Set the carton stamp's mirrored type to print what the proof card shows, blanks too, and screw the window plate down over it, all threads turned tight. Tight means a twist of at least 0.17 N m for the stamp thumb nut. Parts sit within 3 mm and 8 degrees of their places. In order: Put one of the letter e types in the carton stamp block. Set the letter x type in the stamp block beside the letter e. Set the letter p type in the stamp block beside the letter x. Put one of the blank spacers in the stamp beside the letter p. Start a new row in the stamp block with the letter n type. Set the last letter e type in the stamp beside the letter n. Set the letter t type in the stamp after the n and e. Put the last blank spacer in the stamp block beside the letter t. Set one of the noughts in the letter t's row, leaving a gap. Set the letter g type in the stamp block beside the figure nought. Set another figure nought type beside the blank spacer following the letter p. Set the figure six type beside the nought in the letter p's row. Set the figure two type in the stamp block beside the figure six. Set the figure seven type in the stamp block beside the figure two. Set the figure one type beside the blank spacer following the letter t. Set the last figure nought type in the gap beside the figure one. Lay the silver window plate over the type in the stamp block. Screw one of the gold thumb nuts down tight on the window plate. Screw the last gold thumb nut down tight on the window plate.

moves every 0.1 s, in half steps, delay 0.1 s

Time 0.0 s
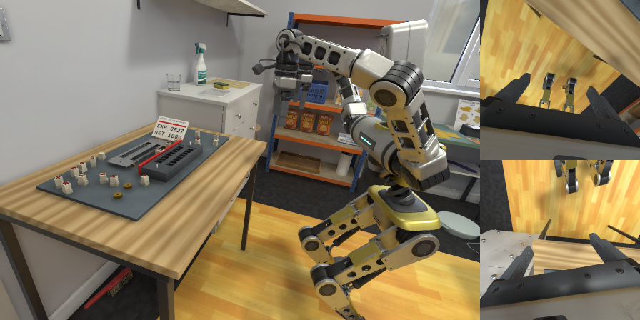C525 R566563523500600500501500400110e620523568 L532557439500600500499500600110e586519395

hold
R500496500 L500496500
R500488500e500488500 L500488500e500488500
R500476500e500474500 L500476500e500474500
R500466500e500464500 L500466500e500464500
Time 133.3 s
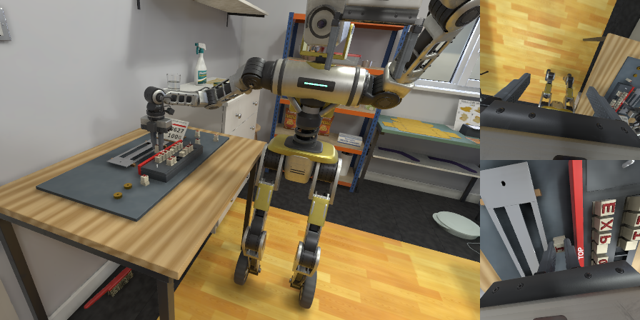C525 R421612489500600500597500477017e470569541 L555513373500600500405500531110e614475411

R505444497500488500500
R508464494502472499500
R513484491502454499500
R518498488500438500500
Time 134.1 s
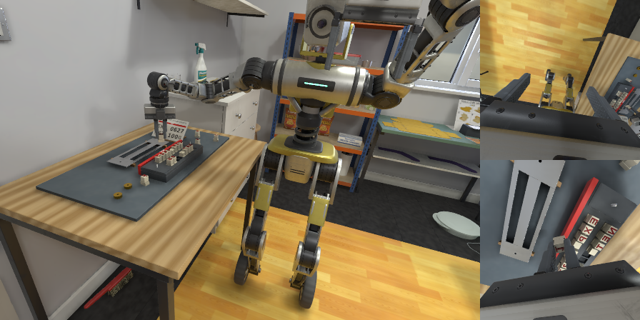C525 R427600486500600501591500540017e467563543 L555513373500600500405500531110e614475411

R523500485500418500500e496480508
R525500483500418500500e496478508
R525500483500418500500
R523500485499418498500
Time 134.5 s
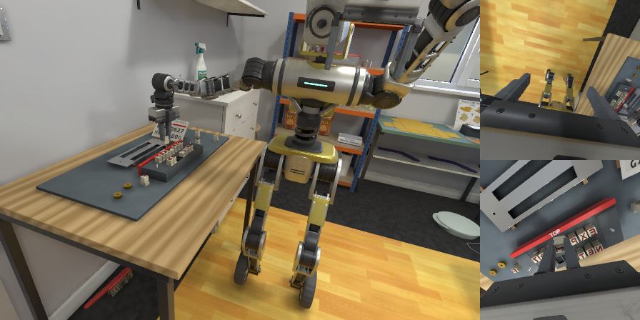C525 R432600483500600501557499582017e466559544 L555513373500600500405500531110e614475411

R523500485499416498500
R523500485500416500500e498502497
R523500485500418500500e498508494
R525500483499418498500
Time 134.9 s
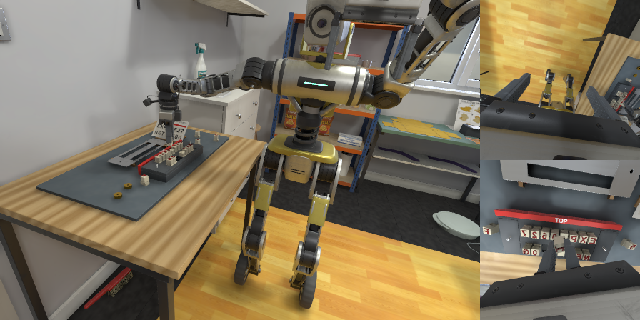C525 R438600479500600501489499599017e465557544 L555513373500600500405500531110e614475411

R525500483499418498500
R523500485500418500500
R523500485498420501500e497508492
R522502486498428501500e498510494
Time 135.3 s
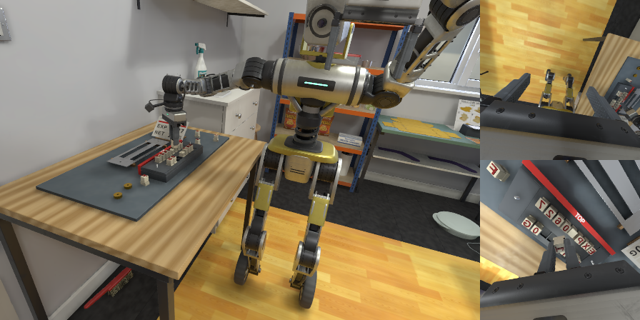C525 R442600476500600500439500579017e464556543 L555513373500600500405500531110e614475411

R517506489500438500500
R512510492502456499500
R507514496499474498500
R503510498
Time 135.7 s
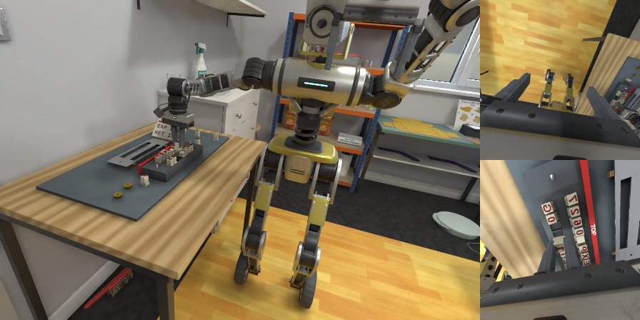C525 R447601473500600500408500539017e463556542 L555513373500600500405500531110e614475411

R502502499500498500500
hold
R500500500
hold
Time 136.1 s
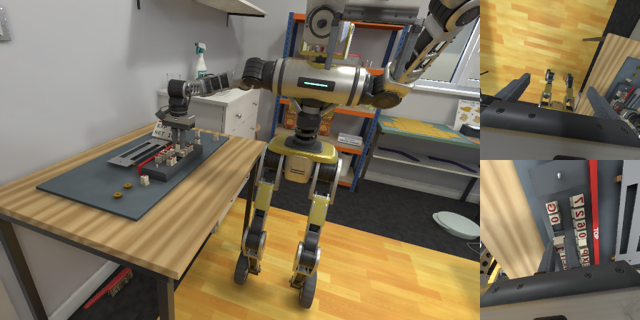C525 R447602472500600500405500531017e463556542 L555513373500600500405500531110e614475411

R500504500
R500510500
R500512500500498500500e504508499
R501512502e507512500
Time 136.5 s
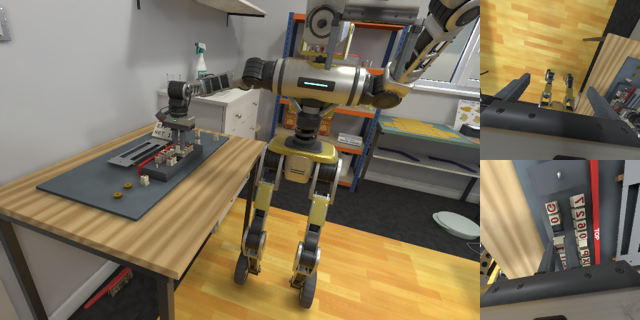C525 R447604472500600500405500531017e463556542 L555513373500600500405500531110e614475411

R500510500e504510499
R500512500e503508501
R500512500e504508499
R500510500e504508499
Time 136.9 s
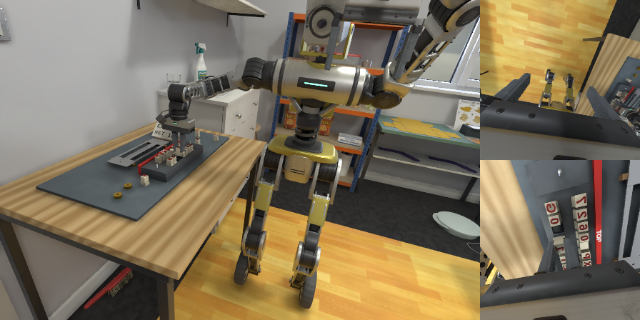C525 R447607472500600500405500531017e464558542 L555513373500600500405500531110e614475411

R500510500e504508499
R500512500
R500512500
R500510500
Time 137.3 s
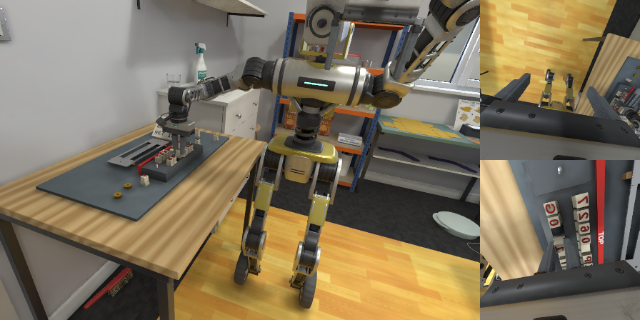C525 R447609472500600500405500531017e465560542 L555513373500600500405500531110e614475411

R500510500
R500512500
R499512498
hold
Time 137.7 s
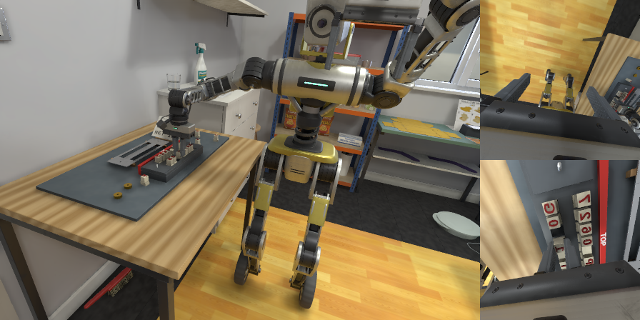C525 R448611473500600500405500531017e465560542 L555513373500600500405500531110e614475411

hold
R499498498498500501510
R499498498498500501509
hold
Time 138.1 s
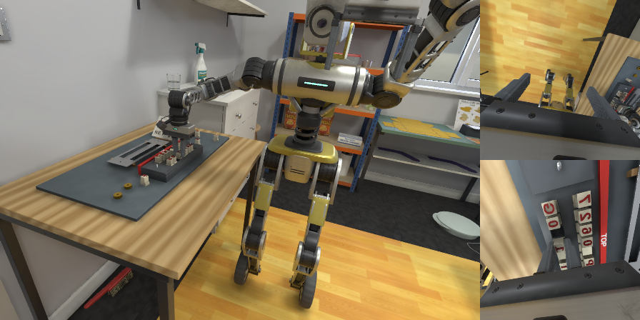C525 R447611472500600500405500531027e465560542 L555513373500600500405500531110e614475411

hold
hold
R500490500
R501476502
R498456516502502499500
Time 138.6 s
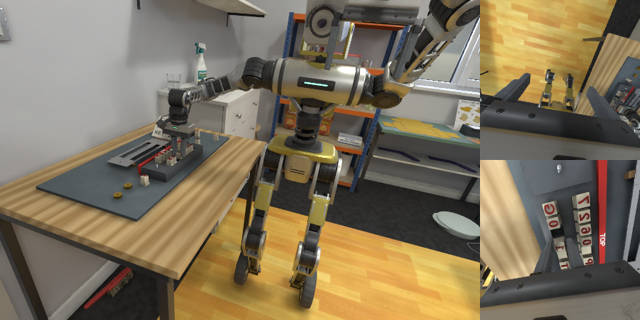C525 R447610472500600500405500531026e466560542 L555513373500600500405500531110e614475411

R495440532502506499504
R490446557500510500500
R486462584500514500500
R482480603500516500500
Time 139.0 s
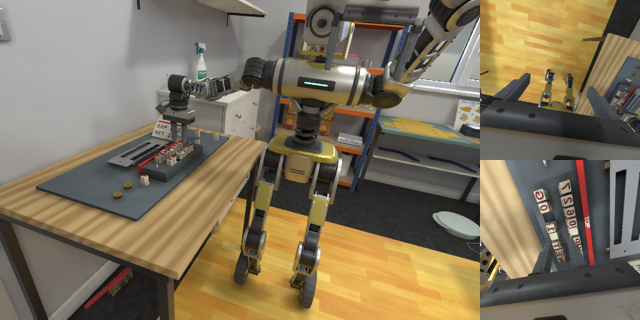C525 R446599482500600500407500536030e470561546 L555513373500600500405500531110e614475411

R478494615502518499500
R479500620502520499500
R480502621503520501500
R478502623501520502500
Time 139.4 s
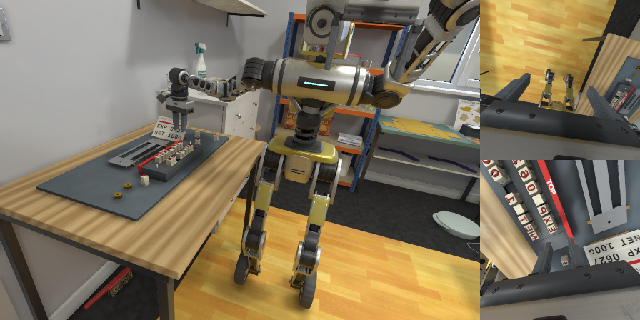C525 R441597507500600499413501549030e487562556 L555513373500600500405500531110e614475410

R477500621501520502500
R479500620502520499500
R479500620502520499500e531492511
R479500620501520502500e520508501
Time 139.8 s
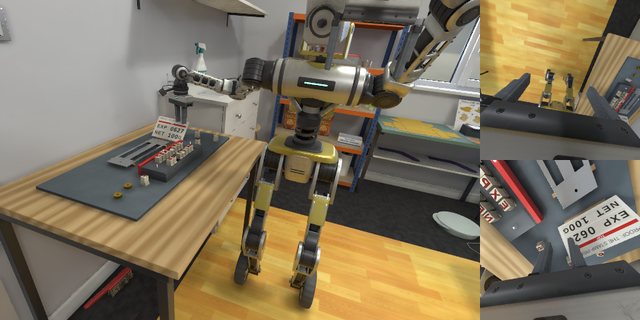C525 R437597530500600500420501560030e500560561 L555513373500600500405500531110e614475411

R479500620501518502500e510504501
R480502607502516499500e501490504
R483504593503516501500e496484505
R487514567501512502500e494500499
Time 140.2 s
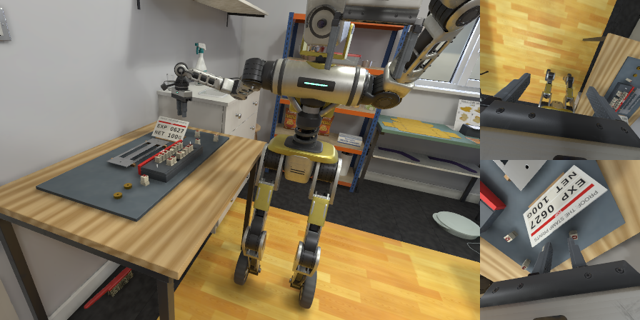C525 R432597558501600500430501571030e502559562 L555513373500600500405500531110e614475411

R492528542501506502500e493522490
R493544519e496530486
R497552507502502499500e501526487
R500548500
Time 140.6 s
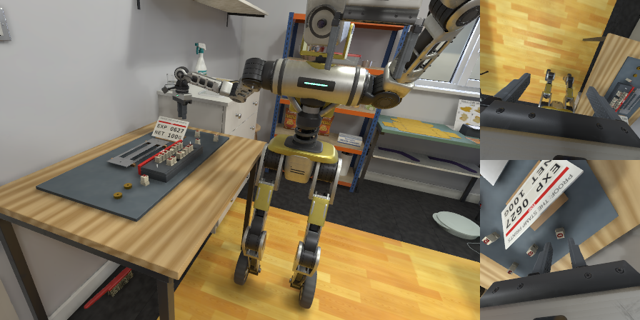C525 R431604566500600500433500575030e501562560 L555513373500600500405500531110e614475411

R500536500
R500520500
hold
hold
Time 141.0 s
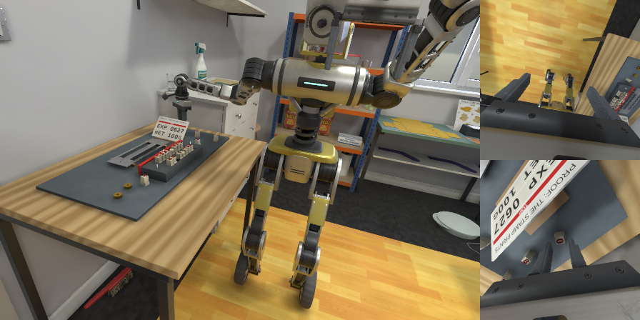C525 R431611566500600500434500575030e502565559 L555513373500600500405500531110e614475411

R499518498501502502500
R500536500
R500538500500502500500
R499526498
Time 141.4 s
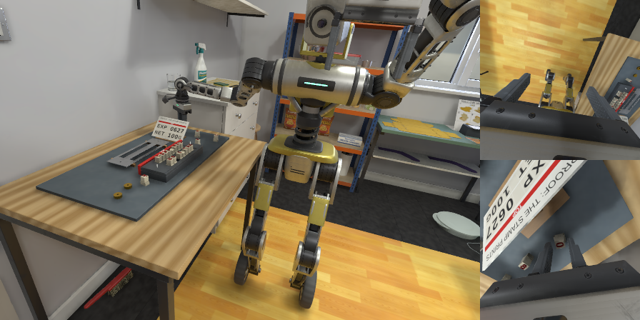C525 R431616566500600501435500576030e502567558 L555513373500600500405500531110e614475411

R500514500
R500506500500500500483
hold
hold
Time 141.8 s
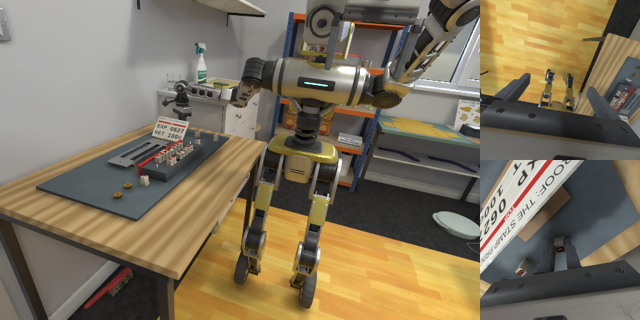C525 R431618566500600500435500576019e502568558 L555513373500600500405500531110e614475411

hold
R500496500
R500486500
R500472500
R500450500e497488507
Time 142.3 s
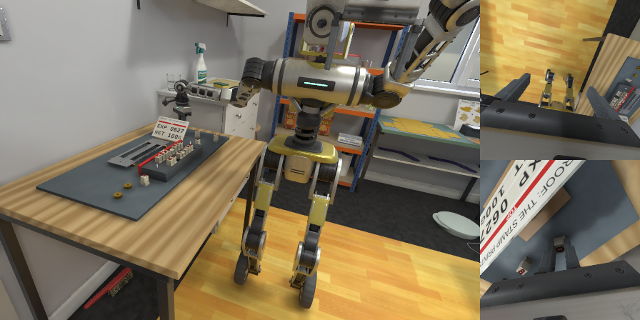C525 R431618566500600500435500576018e502568558 L555513373500600500405500531110e614475411

R500430500e494480509
R500418500e492472513
R502420499
R503436486500498500500
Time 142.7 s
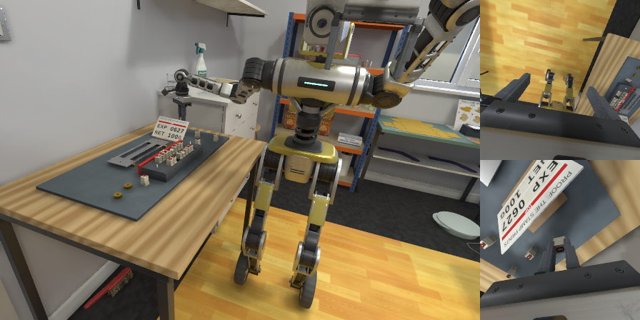C525 R431603566500600500435499576018e501563560 L555513373500600500405500531110e614475411

R503456469500494500500
R507478442499492498500
R511494416499488498500
R517500392500482500500e496528486
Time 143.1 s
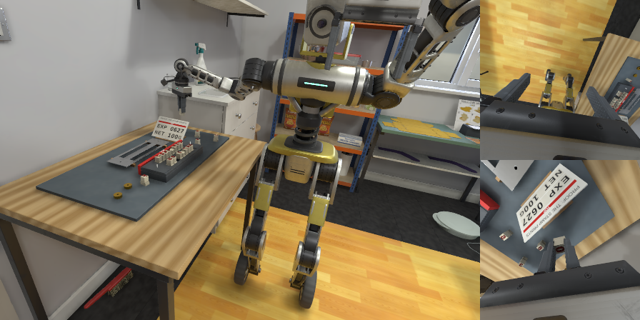C525 R432593559500600500432500573018e500560561 L555513373500600500405500531110e614475411

R519500377500480500500e489530483
R519502372497480499500e475526481
R519502372497480499500e465518480
R519500370499480498500e453510480
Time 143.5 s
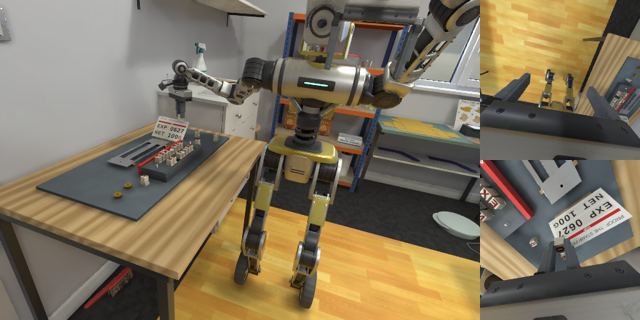C525 R436593533500600501422499563018e498565558 L555513373500600500405500531110e614475411

R519500370499480498500e442502478
R517500371499478498500e431480483
R519500370497478499500e421472475
R519504370497480499500e414480461
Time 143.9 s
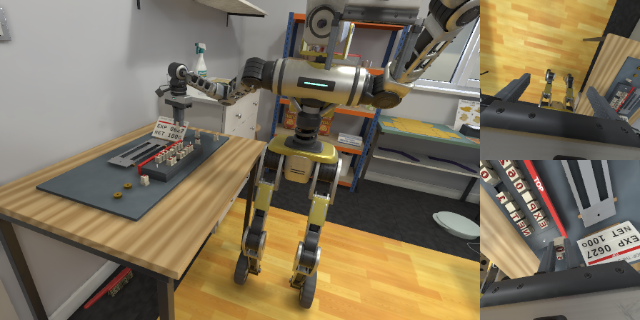C525 R440592505500600501413499550018e485565554 L555513373500600500405500531110e614475411

R519508372498480501500
R516524384500482500500
R515540399499484498500
R510542428497490499500
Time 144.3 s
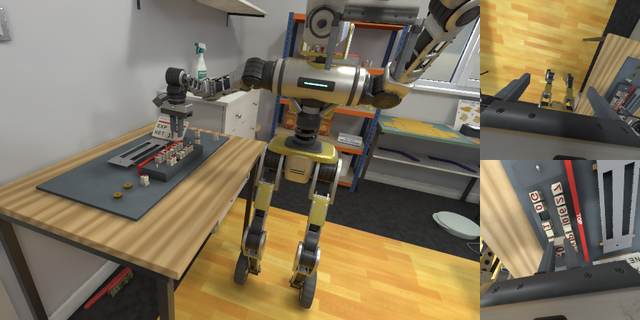C525 R444595478500600501407499536018e466560543 L555513373500600500405500531110e614475411

R505536456498494501500
R500520478
hold
hold
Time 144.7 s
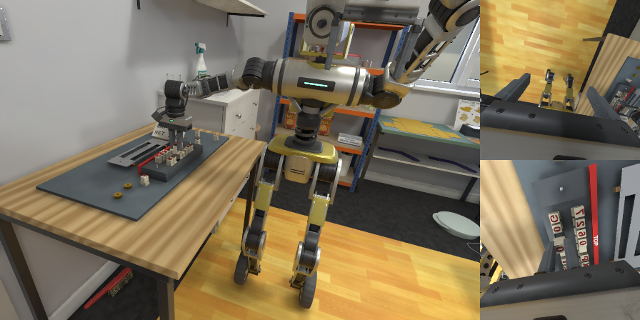C525 R446602467500600501405499531018e459557537 L555513373500600500405500531110e614475411

R500500500
R500502500
R500506500
R500510500
R500512500
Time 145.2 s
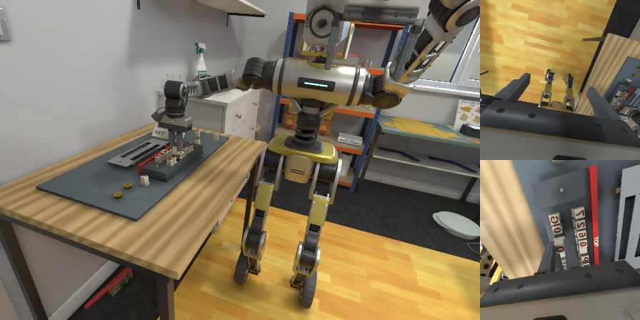C525 R446603467500600501405500531018e459557537 L555513373500600500405500531110e614475411

R500512500
R500510500499502498500
R500510500
R500512500
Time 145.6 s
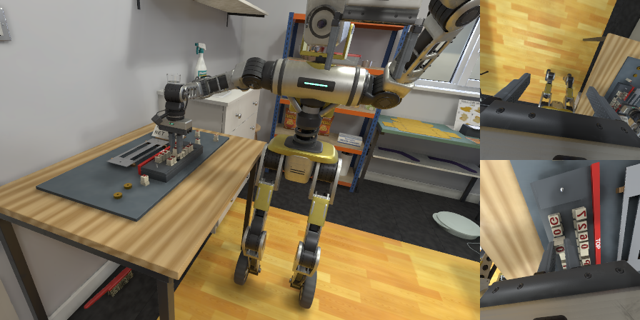C525 R446605467500600501405500531018e460558537 L555513373500600500405500531110e614475411

R500512500
R500510500
R500510500
R500512500
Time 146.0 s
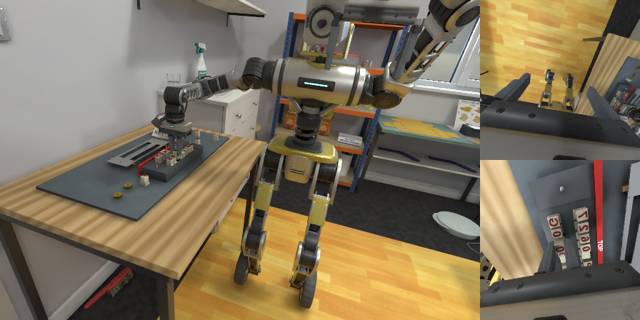C525 R446608467500600500405500532018e460558538 L555513373500600500405500531110e614475411

R500512500
R500510500
R500510500
R500512500
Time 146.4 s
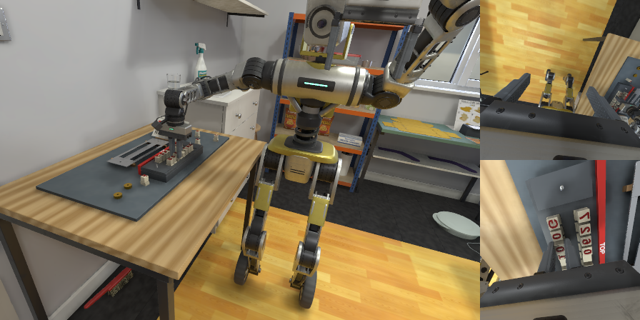C525 R446610467500600500405500532018e460558538 L555513373500600500405500531110e614475411

hold
hold
hold
R500500500500500500510
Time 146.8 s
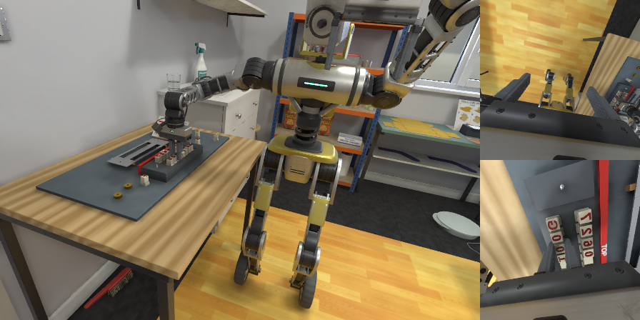C525 R446612467500600500405500532018e460558538 L555513373500600500405500531110e614475411

R500500500500500500509
hold
hold
R500492500
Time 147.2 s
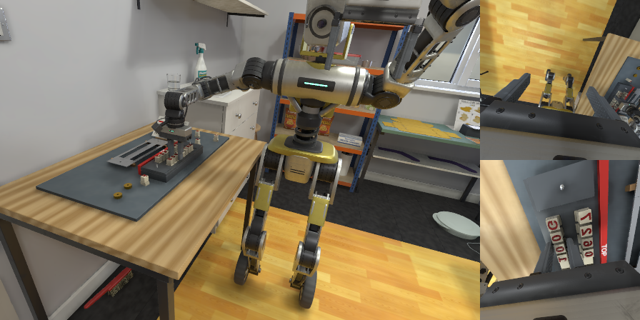C525 R446612467500600500405500532027e460558538 L555513373500600500405500531110e614475411

R498474501
R489462505
R470458513
R444468525500500500540
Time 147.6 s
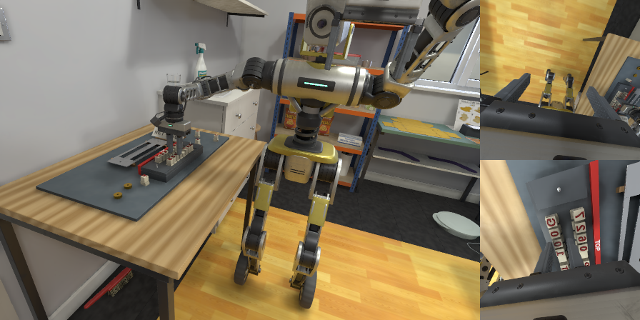C525 R444606468500600500405500532027e460558538 L555513373500600500405500531110e614475411

R418486540500500500540
R397498551501500502540
R385500555501498502540
R385500555501498502538
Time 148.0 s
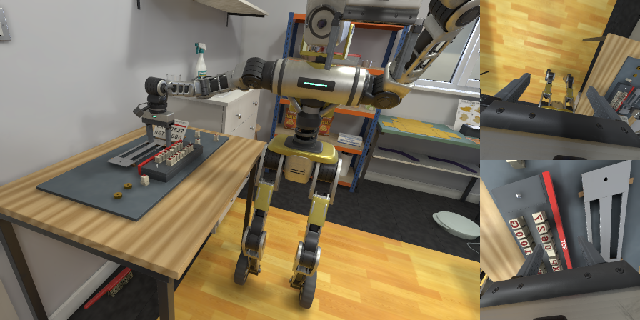C525 R425603477500600500405500532082e461558539 L555513373500600500405500531110e614475411

R394502551
R416506539
R443512526
R467514515
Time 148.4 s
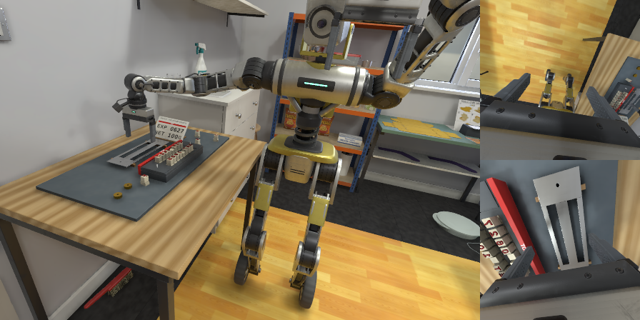C525 R406603486501600500405501531106e457555536 L555513373500600500405500531110e614475411

hold
hold
R500500500
hold
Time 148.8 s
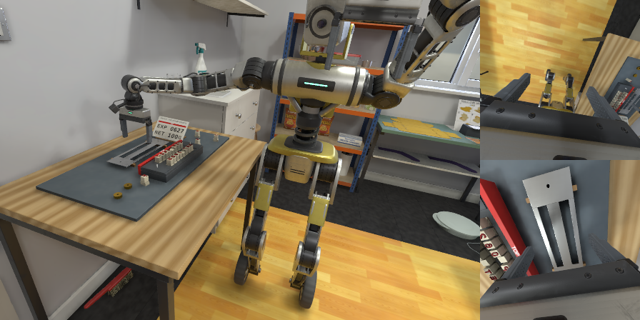C525 R402605488500600500405500531106e456554535 L555513373500600500405500531110e614475411

hold
R499546498
R500586500
R498572501e501506497
R500538500e499500498
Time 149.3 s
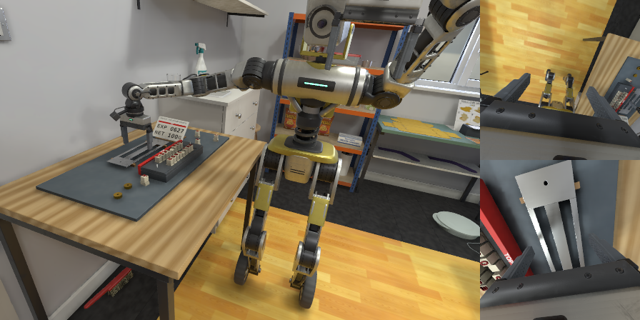C525 R401615488500600501405500531106e457556534 L555513373500600500405500531110e614475411

R500514500
R500506500497500499479
hold
R500500500500500500500
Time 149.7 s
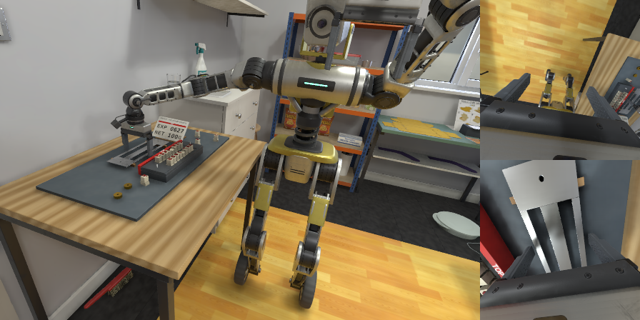C525 R401620488500600500405500531105e456556534 L555513373500600500405500531110e614475411

hold
R500498500
R500486500
R500468500
R502446499
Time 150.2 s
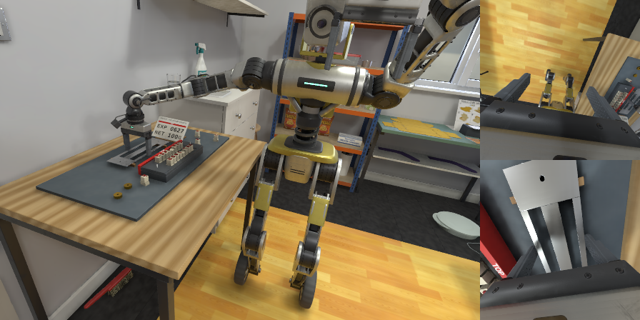C525 R401619488500600500405500531092e456556534 L555513373500600500405500531110e614475411

R504434499
R517442493
R536458486
R563478475
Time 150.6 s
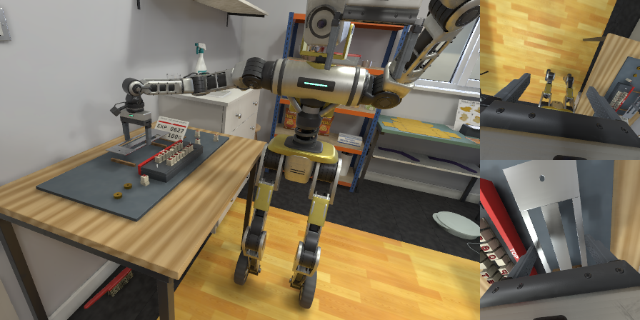C525 R403607488500600500405500531092e457554536 L555513373500600500405500531110e614475411

R585494465
R600500460
R608500457
R602502459
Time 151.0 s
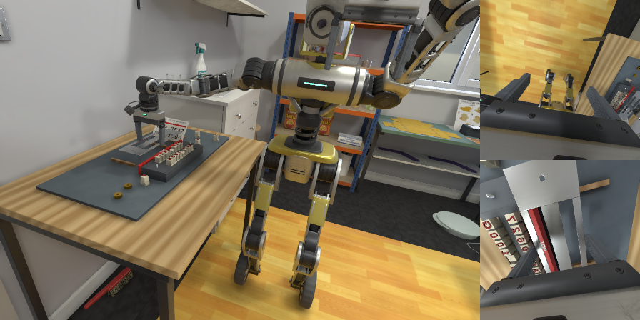C525 R417604482499600500405499531092e461557540 L555513373500600500405500531110e614475411

R588506466
R561512476
R538514485
R517510493
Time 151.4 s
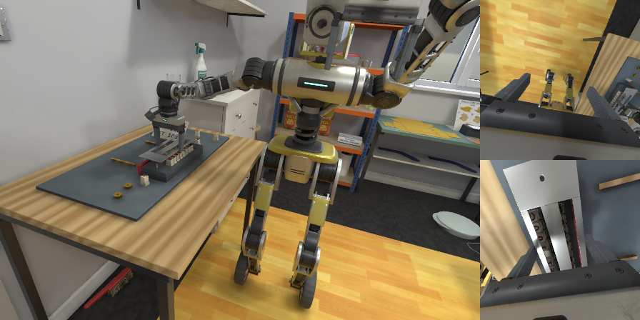C525 R439605474499600500405499531092e463559541 L555513373500600500405500531110e614475411

hold
hold
hold
R502502499
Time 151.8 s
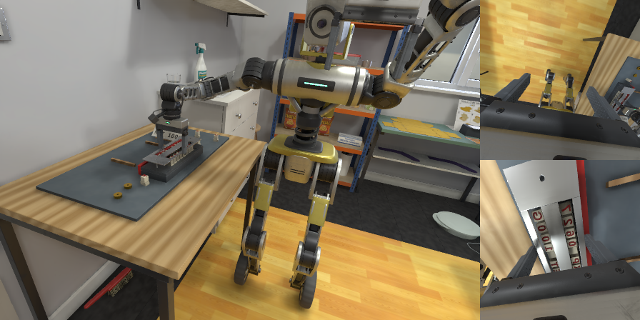C525 R441606473500600500405500531092e464559541 L555513373500600500405500531110e614475411

R502506499
R502510499
R500510500
R500510500
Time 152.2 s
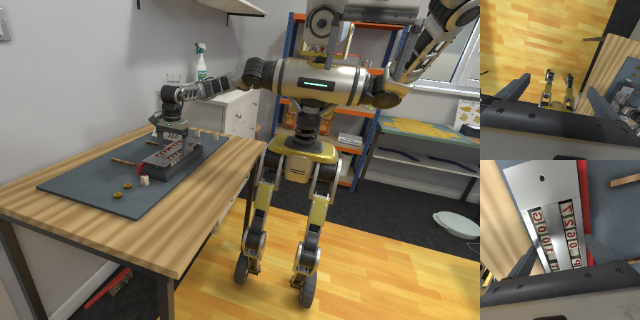C525 R441608473500600500405500531092e464560541 L555513373500600500405500531110e614475411

R500510500499498503500
R500510500
R500510500502500503500
R500510500502500503504
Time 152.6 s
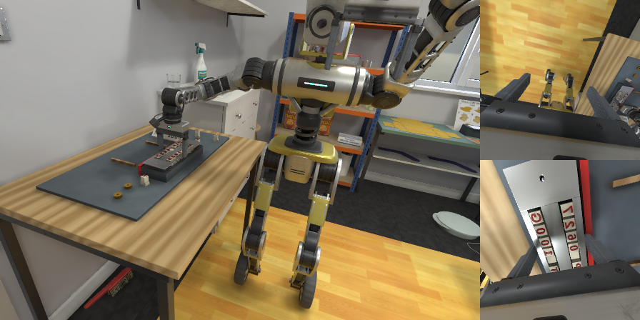C525 R441610473498600500405499531092e464560541 L555513373500600500405500531110e614475411

R500510500502500506500
R500508500
R500504500501500502500
hold
